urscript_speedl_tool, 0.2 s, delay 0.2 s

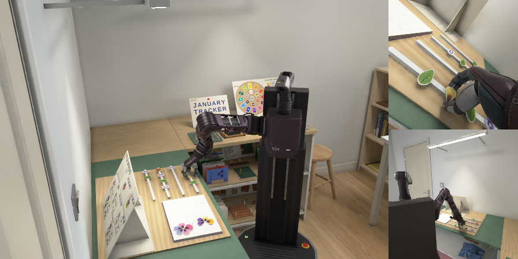R -49 990 1707, 0 100 -6, -96 -2 -26, 31, tips 13 17 104, 20 60 105, 5 60 105, -8 34 53, -18 33 48. Base. Camera 1819, -1 39 92, 100 3 0

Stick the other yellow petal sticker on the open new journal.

speedl(in_tool([0.002, 0.001, -0.034, 0.00, 0.00, 0.00]), a=5)
rq_move(205)
set_thumb([0.000, 0.000, 0.000])
set_index([0.000, 0.000, 0.000])
set_middle([0.000, 0.000, 0.000])
set_ring([0.000, 0.000, 0.000])
set_little([0.000, 0.000, 0.000])
set_base([0.000, 0.000, 0.00])
